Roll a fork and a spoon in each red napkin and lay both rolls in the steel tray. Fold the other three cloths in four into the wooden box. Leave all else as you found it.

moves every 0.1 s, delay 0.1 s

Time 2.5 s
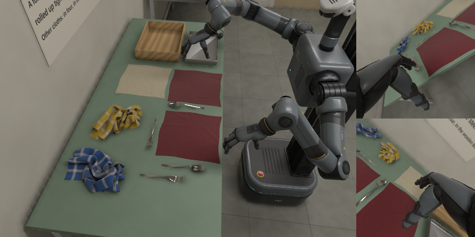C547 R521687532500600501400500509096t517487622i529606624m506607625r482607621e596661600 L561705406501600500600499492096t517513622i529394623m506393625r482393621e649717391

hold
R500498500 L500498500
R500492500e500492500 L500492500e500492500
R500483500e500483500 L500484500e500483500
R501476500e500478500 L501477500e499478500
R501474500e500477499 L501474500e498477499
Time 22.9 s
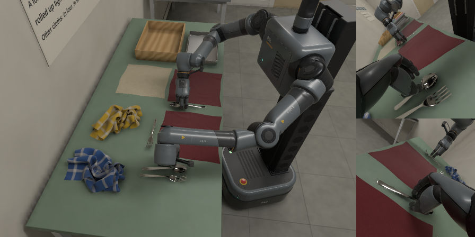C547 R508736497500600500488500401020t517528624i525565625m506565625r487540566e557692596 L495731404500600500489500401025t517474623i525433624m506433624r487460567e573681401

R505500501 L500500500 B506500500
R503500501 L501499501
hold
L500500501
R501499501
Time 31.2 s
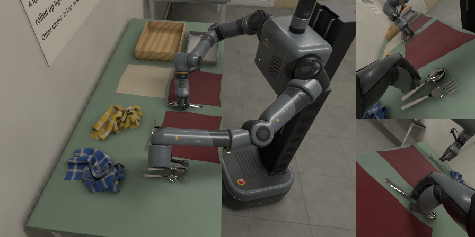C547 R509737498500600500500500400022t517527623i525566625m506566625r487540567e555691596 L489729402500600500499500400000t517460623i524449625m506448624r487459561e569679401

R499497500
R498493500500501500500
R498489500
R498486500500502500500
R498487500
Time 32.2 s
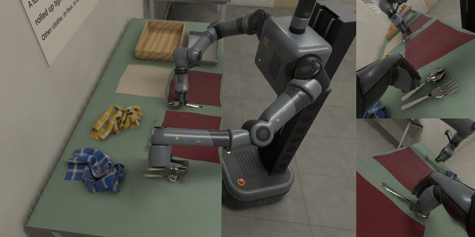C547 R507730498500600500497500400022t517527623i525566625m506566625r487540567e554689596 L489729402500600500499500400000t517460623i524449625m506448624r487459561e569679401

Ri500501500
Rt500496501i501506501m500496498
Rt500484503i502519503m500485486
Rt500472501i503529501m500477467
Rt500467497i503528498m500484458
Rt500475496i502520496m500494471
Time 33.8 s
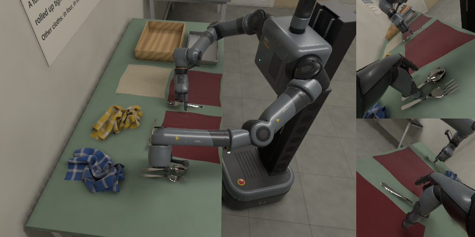C547 R507731498500600500497500400071t517487622i529605624m506544575r487540567e554689596 L489729402500600500499500400060t516506624i528400626m506458580r487460566e569679401

Lt501507498
Lt500503499m500500499
hold
Rt500504501i499491501 Lt500491502i500504501
Rt500509502i499486502 Lt500485502i499510501
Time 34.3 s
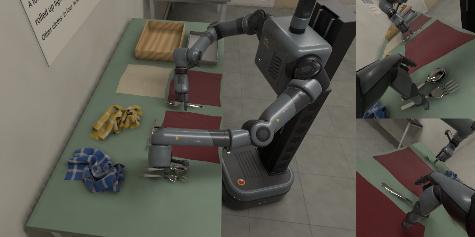C547 R507731498500600500497500400069t517488622i529602624m506544575r487540567e554689596 L489729402500600500499500400067t517510623i529397625m506456575r487460567e569679401

Rt500511502i499485498 L501500500t500484497i499511500
Rt500513499i499488492 Lt500489494i499509499
Rt500512494i499489486 Lt500490488i500508493
Rt500511489i499489487 Lt500489487i499511486
Rt500512486i499489493 Lt500489490i500511485
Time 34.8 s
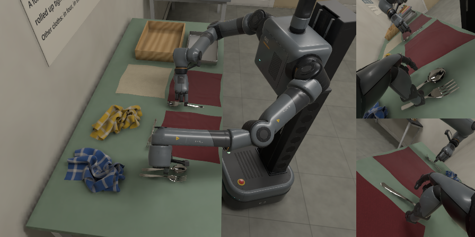C547 R507730498500600500497500400037t517508618i527578611m506544575r487540567e554689596 L489729402500600500499500400034t518487612i527417618m506456575r487460567e569679401

Rt500511490i499489498 Lt500490495i500510491
Rt500510494i499490499 Lt500490499i499510497
Rt500509498i499494499 Lt500490500i499511500
Rt500511500i499495500 Lt500499500i500501500
Rt500499500i500499500 Lt500500499i500501499m500500498r500500498
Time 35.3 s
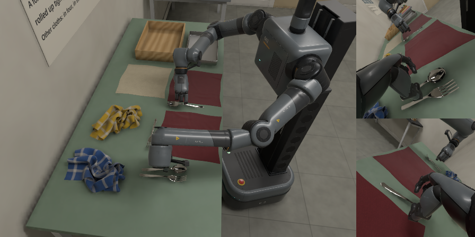C547 R507731498500600500497500400013t517524608i526565609m506544575r487540567e554689596 L489729402500600500499500400013t518473608i526432609m506456575r487460567e569679401

Lt500504500i500504500m500500499r500500499
Rt500500499i500499500 Lt500499500r500500501
Rt500503500 Lt500497500i500505500m500500501r500500501
Rt500504500 Lt500496500
Rt500505500 Lt500497500
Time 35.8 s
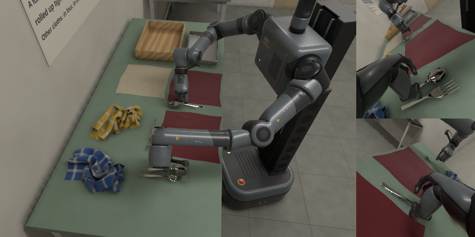C547 R507731498500600500497500400012t517525608i525563609m506544575r487540567e554689596 L489729402500600500499500400010t518473608i525437609m506456575r487460567e569679401

Rt500501499i500498499 Lt500500499i500502499
Rt500499500i500499500 Lt500501500i500499500
Rt500499500 Lt500501500i500501500
Rt501502499i500498499m500500499r500500499 Lt500498499i500502499m500500499r500500499
Rt501500500i500501500m500499500 Lt500495498i499505498m500500497r500500497
Rt500500501i500501500r500500501 L501500500t500499500i500499500m500500501r500500501
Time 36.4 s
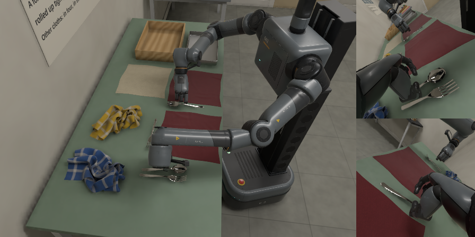C547 R507731498500600500497500400008t518528607i525562608m506544574r487540566e554689596 L489729402500600500499500400006t518470606i525440608m506456574r487460566e569679401

Rt499502501m500500501r500500501 Lt500500501i500497501m500500501r500500501
R500500500 L501501500
hold
L501500500
L501500501
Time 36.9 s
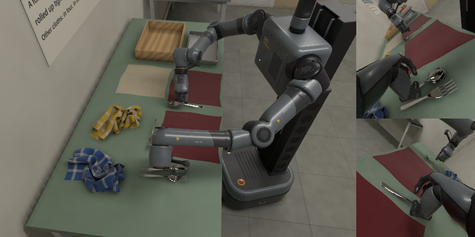C547 R507731498500600500497500400007t517529608i525563609m506544575r487540567e554689596 L490729402500600500499500400007t517470607i525437609m506456575r487460567e570680401

hold
R499500500 L501501500
hold
L501500500
L502500500
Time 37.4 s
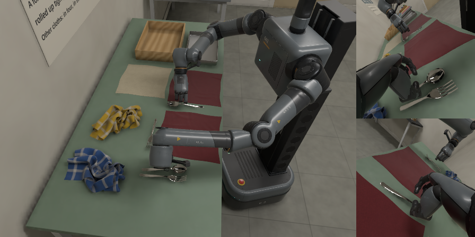C547 R507731498500600500497500400007t517530608i525563609m506544575r487540567e554689596 L490729403500600500499500400007t517470607i525437609m506456575r487460567e570680400

L502501500
hold
hold
L501500501
hold
L501501500
